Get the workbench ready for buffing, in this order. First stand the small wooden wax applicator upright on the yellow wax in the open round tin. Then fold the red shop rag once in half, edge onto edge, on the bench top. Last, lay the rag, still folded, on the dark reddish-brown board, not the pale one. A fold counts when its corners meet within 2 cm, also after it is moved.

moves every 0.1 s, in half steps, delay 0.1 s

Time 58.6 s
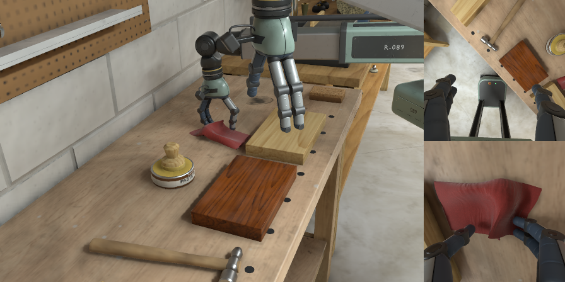C528 R499648556510599494417511554065t500458645i512539647m488541646e517586553 L522575422500600500466500594126t500575645i512426647m488426647e545524423

R475504529501488501500i500503500
R474504530501488501500
R475504529501488501500i500504500
R477504528501488501500m500504500
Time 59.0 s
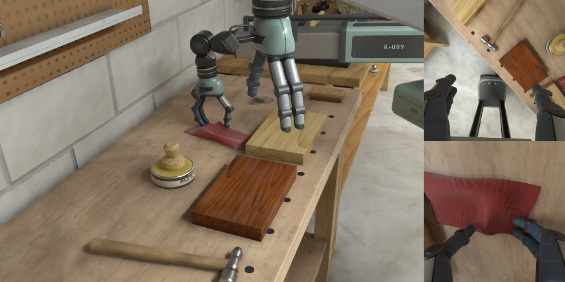C528 R495648561509600496413510548064t500458645i512540646m488539647e513586557 L522575422500600500466500594126t500575645i512426647m488426647e545524423

R482504522
R490502515500494500500m500505500
R496502507
hold
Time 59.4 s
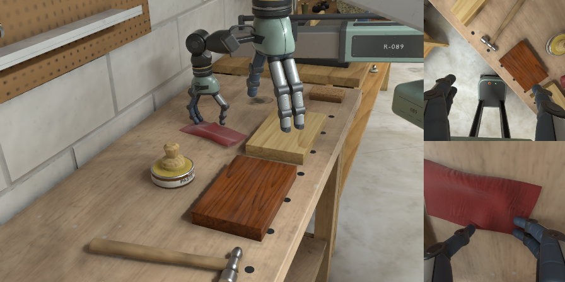C528 R492648565508600497410509544065t500458645i512541646m488540646e511586559 L522575422500600500466500594126t500575645i512426647m488426647e545524423

Ri500503501m500504500
hold
R500492500t500505500i500490500m500496500
R500472500i500490500m500490500
R510456488500504500500t500505500i500495500m500489500
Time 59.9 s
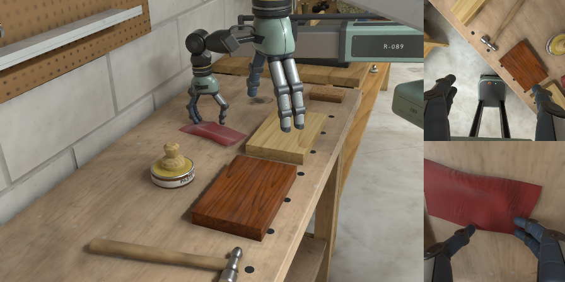C528 R492648565508600497410509543063t500460645i512539647m488541646e511585559 L522576422500600500466500594126t500575645i512426647m488426647e545524423

R528446463501510504500t500505500i500495500m500495500
R548456435504518507500t500505500m500496500
R564472417507524510500t500501500i500499500m500499500
R572490407508526512500t500507499i500495499m500494499
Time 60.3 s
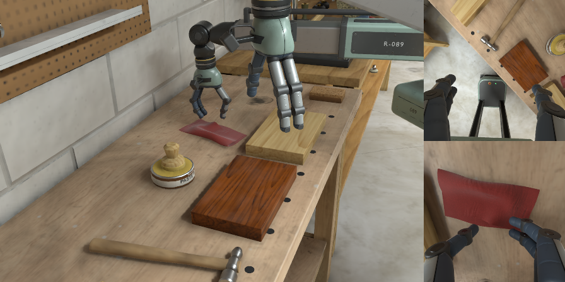C528 R497640558505600497413506549049t500466645i512532647m488532646e520579550 L522575422500600500466500594126t500575645i512426647m488426647e545524423

R575496404508526512500t500501500i500499500m500499500
R563504418507524510500t500508499i500494499m500495499
R545516443504516507500t500499501i500501501m500501501
R525520468501510504500
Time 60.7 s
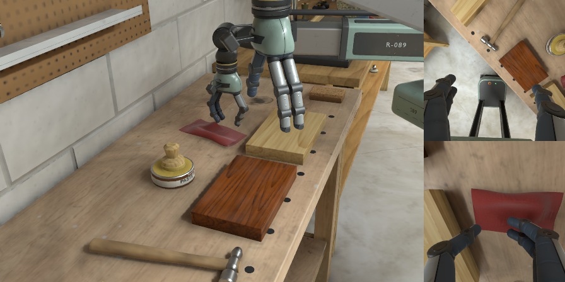C528 R508640543498600502422497562041t500470645i512529646m488529646e535580535 L522575422500600500466500594126t500575645i512426647m488426647e545524423

R510516488
R503506494i500501500m500501500
hold
hold
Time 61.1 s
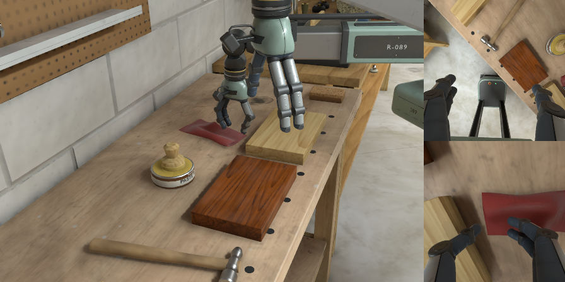C528 R510643540497600502424496564045t500468646i512531647m488530647e537581534 L522576422500600500466500594126t500575645i512426647m488426647e545524423

hold
R500510500
R500522500
R499530501
R499530501
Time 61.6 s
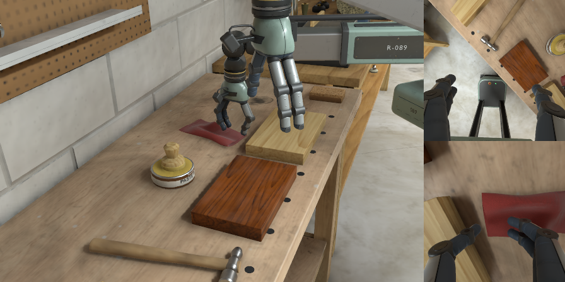C528 R510645540497600502424496564045t500468646i512531647m488531647e537584534 L522576422500600500466500594126t500575645i512426647m488426647e545524423

R500520500
hold
hold
hold
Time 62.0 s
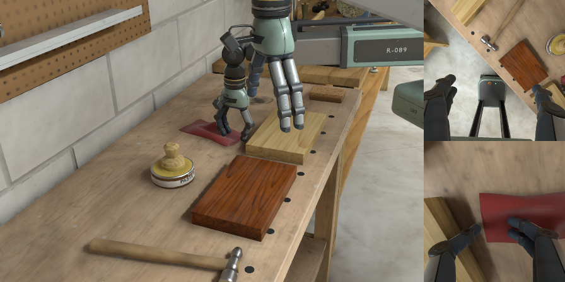C528 R510649540497600502424496564045t500468646i512531647m488531647e537586534 L522576422500600500466500594126t500575645i512426647m488426647e545524423

R500500500
R500502500
R500504500
R500504500
R501504499
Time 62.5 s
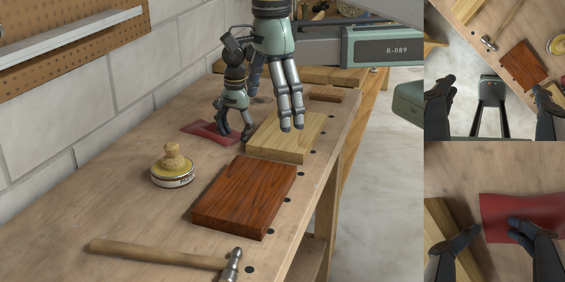C528 R510649541497600502423496564045t500468646i512531647m488530647e536587534 L522575422500600500466500594126t500575645i512426647m488426647e545524423

Rm500501500
hold
R500504500
Rt500499500
hold
Rt500512500i500488500m500489500
R497504503m500488500
R496504504t500512500i500488500m500488500
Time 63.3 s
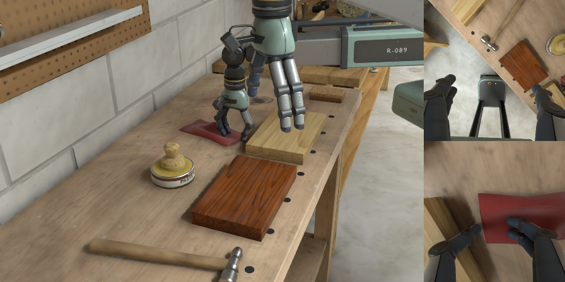C528 R510649541497600502423496564033t500474646i512524647m488525647e536587534 L522575422500600500466500594126t500575645i512426647m488426647e545524423

R494504506t500505498i500496499m500496499
R494504506t500510497i500492498m500492498
R494504506t500516494i500488496m500489496
R494504506m500489497
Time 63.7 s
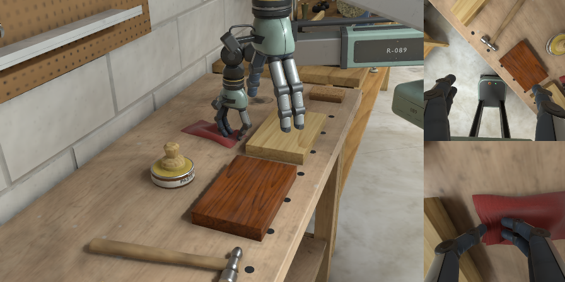C528 R509650542497600502423496564017t500483644i512517646m488516645e535587535 L522576422500600500466500594126t500575645i512426647m488426647e545524423

R494504506i500490497
R496502504t500505499i500495499m500496500
R497502503t500500501i500499501m500500501
R497504503t500498502i500501501m500502502
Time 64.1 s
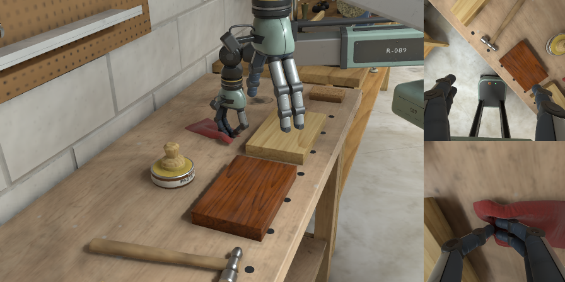C528 R508650542497600502423496564002t500491642i512510644m488509643e534587536 L522575422500600500466500594126t500575645i512426647m488426647e545524423

R499504501t500497502i500502502m500503502
Rt500497502
Rt500497502i500503502m500504502
Rt500497502
hold
Rt500496502i500503502m500503502
hold
R500502500t500494502i500505502m500505502
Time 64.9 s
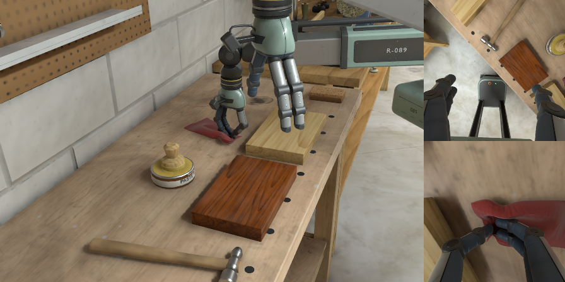C528 R508650542497600502423496564005t500489644i512510645m488511645e534587536 L522575422500600500466500594126t500575645i512426647m488426647e545524423

R500494500t500484503i500516503m500515503
R500484500t500474502i500526502m500526502
R499476501t500473501i500526501m500526501
R499470501t500478499i500520499m500521499
R497468503t500490499m500510499
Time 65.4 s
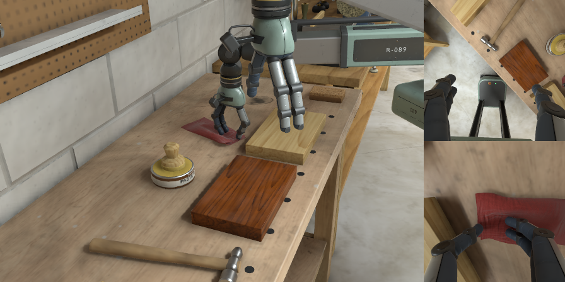C528 R508647543497600502423496564053t500464646i512534647m488534647e534584536 L522576422500600500466500594126t500575645i512426647m488426647e545524423

R496470504
R493472507i500502500
R493476507t500501500
R494482506
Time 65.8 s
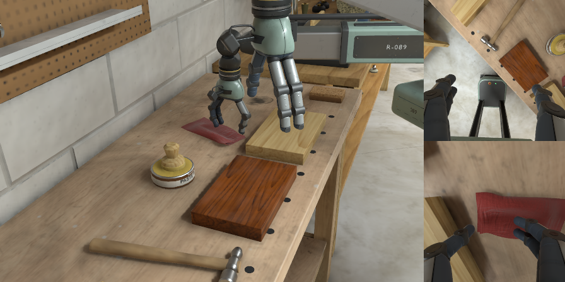C528 R507642544497600502423496564067t500457645i512541646m488541646e533581537 L522575422500600500466500594126t500575645i512426647m488426647e545524423

hold
R497494500
hold
hold
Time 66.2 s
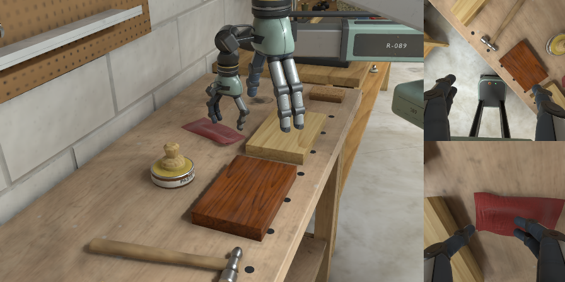C528 R506641544497600502424496564066t500458645i512542647m488541646e532580537 L522575422500600500466500594126t500575645i512426647m488426647e545524423

hold
hold
R501504499500506500500t500494500i500505500m500506500
R502512496499512499500
R502524493500518497500i500505500
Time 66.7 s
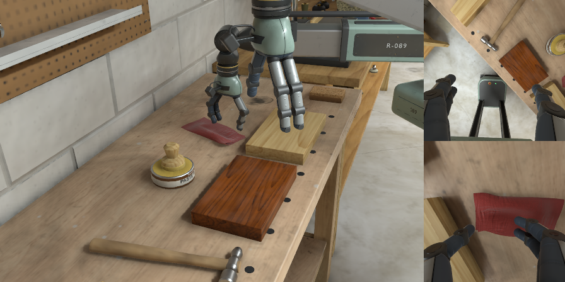C528 R506642544497600502425497567073t500454645i512544647m488545647e532580537 L522575422500600500466500594126t500575645i512426647m488426647e545524423

R500532492499518499500
R499536493499514499500
R499532496
R500522497
